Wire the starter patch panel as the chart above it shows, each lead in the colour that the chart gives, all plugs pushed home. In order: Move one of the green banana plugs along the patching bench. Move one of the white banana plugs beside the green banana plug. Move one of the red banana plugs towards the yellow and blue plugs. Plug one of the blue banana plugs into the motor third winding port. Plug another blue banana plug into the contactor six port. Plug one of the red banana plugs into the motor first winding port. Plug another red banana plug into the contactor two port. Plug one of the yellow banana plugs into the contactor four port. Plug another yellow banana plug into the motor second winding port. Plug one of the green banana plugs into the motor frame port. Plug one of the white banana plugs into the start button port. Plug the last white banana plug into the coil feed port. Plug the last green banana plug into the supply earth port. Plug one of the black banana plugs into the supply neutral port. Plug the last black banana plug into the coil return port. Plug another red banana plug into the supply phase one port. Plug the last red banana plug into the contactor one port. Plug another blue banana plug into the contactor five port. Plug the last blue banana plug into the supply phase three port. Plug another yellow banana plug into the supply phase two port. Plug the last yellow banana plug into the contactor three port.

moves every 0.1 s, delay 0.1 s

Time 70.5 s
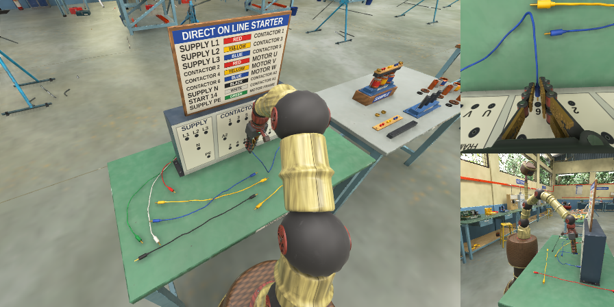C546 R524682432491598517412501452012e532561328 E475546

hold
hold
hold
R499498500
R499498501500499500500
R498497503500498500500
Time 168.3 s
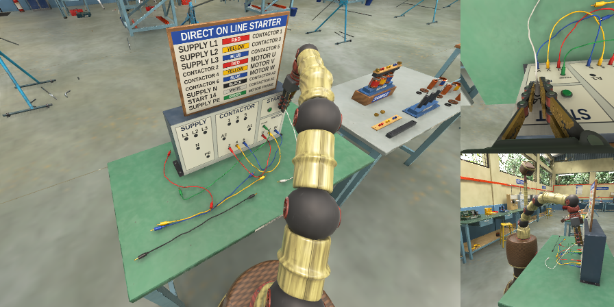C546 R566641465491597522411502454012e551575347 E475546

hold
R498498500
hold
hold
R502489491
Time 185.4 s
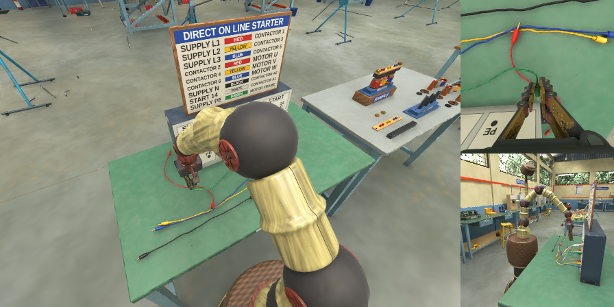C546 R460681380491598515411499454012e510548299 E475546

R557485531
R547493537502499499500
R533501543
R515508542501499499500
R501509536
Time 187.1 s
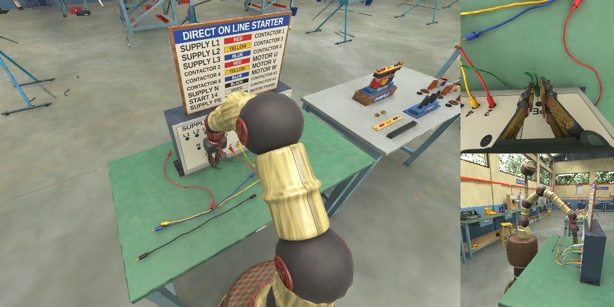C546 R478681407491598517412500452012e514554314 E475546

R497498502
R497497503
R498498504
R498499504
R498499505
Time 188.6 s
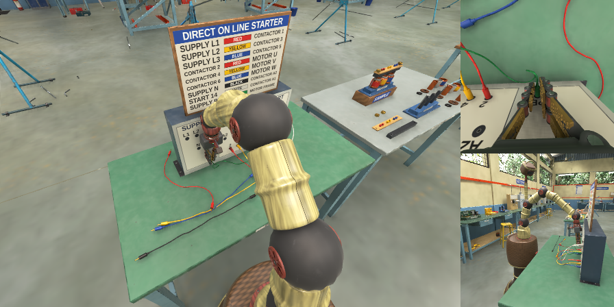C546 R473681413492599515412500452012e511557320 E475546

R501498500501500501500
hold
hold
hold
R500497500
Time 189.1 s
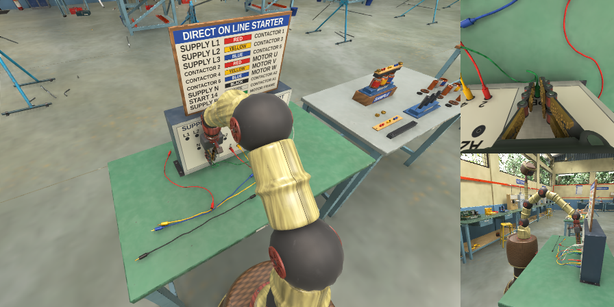C546 R474681413492599515412500452012e512557319 E475546

hold
R501498499
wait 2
R501498499500500500500
R501498499500500500514
R501497499501500500509
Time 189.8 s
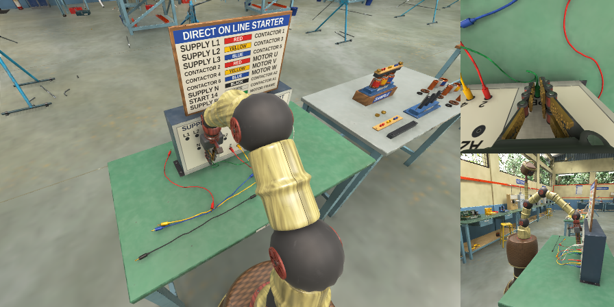C546 R474681412492599515412500452012e512557318 E475546

R501496499502500501500
hold
hold
hold
hold
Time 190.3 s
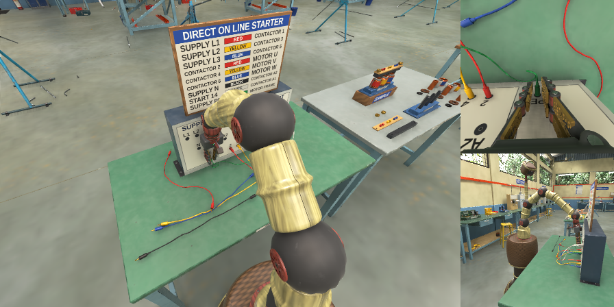C546 R474680413491598517412500452021e512556317 E475546

hold
hold
hold
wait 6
R504489493500501500500
R508480487500503500522
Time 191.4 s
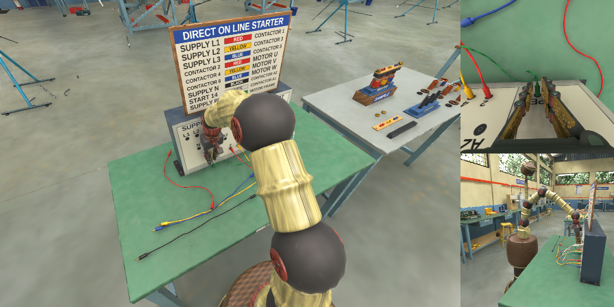C546 R474680411491598516412500452021e513555316 E475546

R516476480500510500500
R523482476500518500500
R528491475499528500500
R532498475499535499500
R534502474498538499500
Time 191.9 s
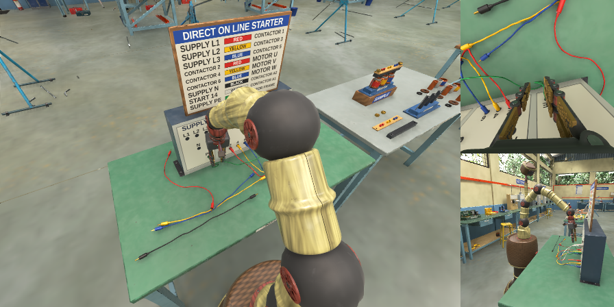C546 R485673401497598519401499487041e518548305 E475546

R534502473498539499500
R534501473499539499500
R534501473499539499500
R534502473499539500500
R535504472499539500500
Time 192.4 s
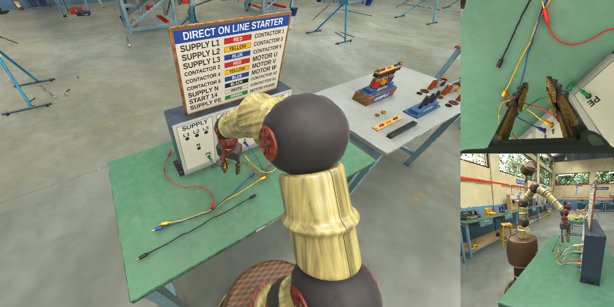C546 R502674388508599515415499553043e523545296 E475546

R539508470499536500500
R541513467499532500500
R536516470499522500500
R528515477499512499500
R519512485499505499500
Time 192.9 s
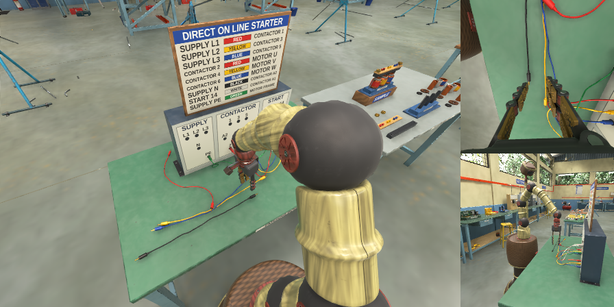C546 R519681374513599509448499585043e527544290 E475546

R512508491
R507504495
R505502495
hold
hold
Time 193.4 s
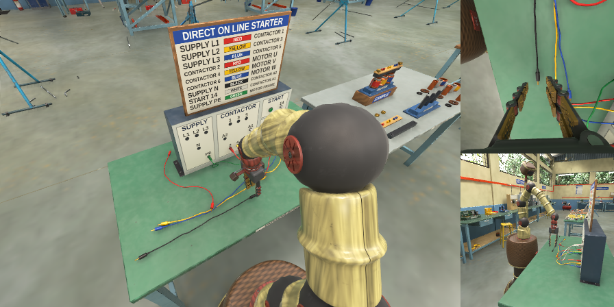C546 R523684371514599508449500586043e528544290 E475546

hold
R495509497500500500478
R490520495
R490526494
R493524497
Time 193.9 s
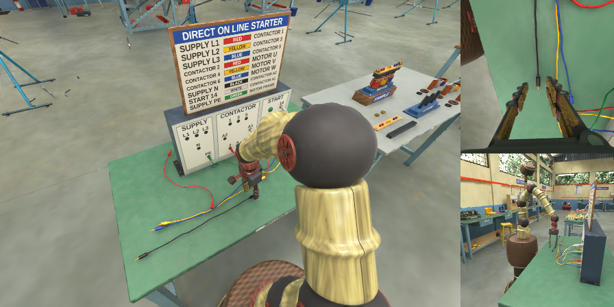C546 R520691370514599507449501586041e526546294 E475546

R497519497
R500514498
R501506499
hold
R501502498500500500486
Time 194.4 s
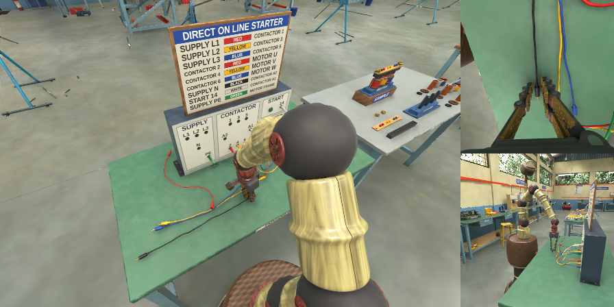C546 R519697369513599508449500586020e525549298 E475546

hold
hold
hold
hold
R502501497
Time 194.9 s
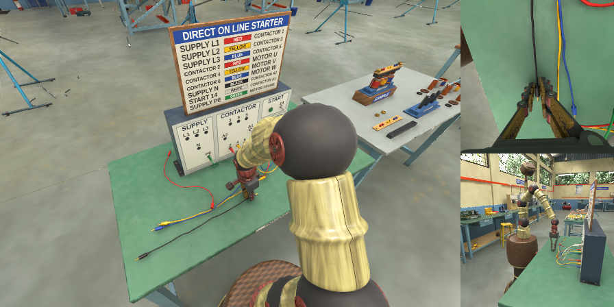C546 R519697369513599509449499586012e525549297 E475546

hold
hold
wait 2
R501489498
R499475499499497500500
R492457502500489500500
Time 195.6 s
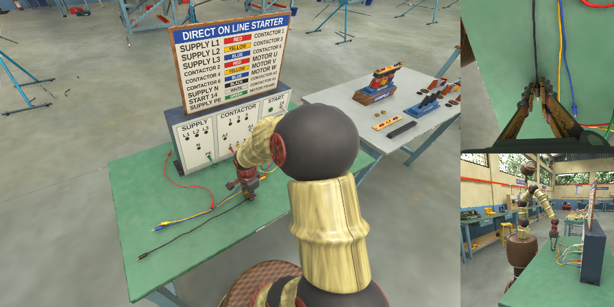C546 R519693369513599508448500585012e526547294 E475546

R486449502500481500500
R478449504500472499500
R473454505500465499500
R470457506500462500500
R470458507500462500500
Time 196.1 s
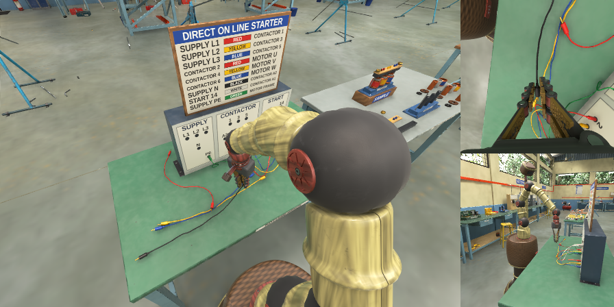C546 R508670372509598515414501551012e528540280 E475546

R470460509500462500500
R470463512500461500500
R468467517500461501500
R466473523501462501500
R462483530501463501500
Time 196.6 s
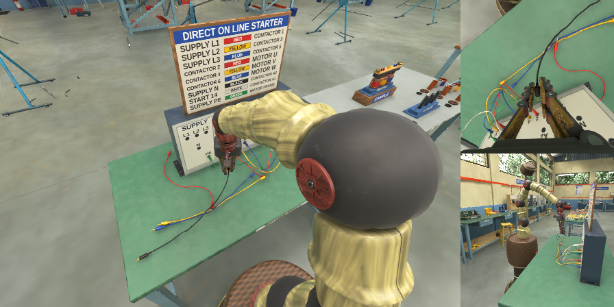C546 R492652379499598518401501486012e527538279 E475546

R458494535501466501500
R459511535501477501500
R462524532501488501500
R470525525
R479518520
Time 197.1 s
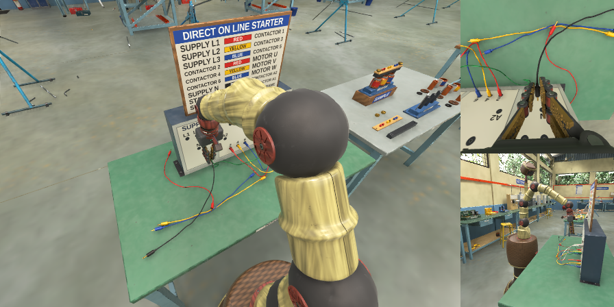C546 R472659395493598516412501452012e517544297 E475546

R488508515
R493503511
R496500507
R498500504
R500499502
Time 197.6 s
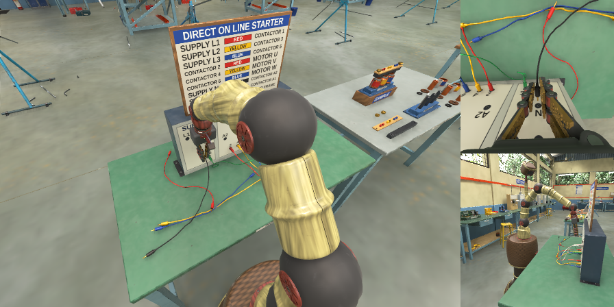C546 R468662400492598517412501453012e514546303 E475546

R501498501
hold
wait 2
R501498500
R500497501
R500496503
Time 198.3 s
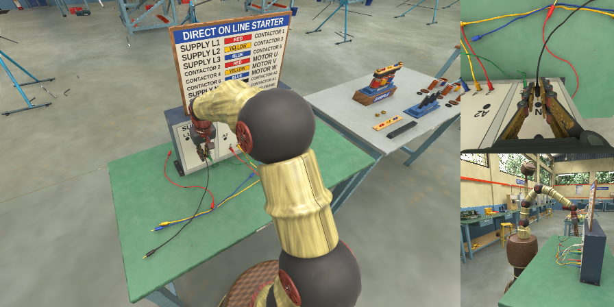C546 R467661401492598517412501453012e514547303 E475546

R499497504
R499498505
R499499504
R499498504
R499498504
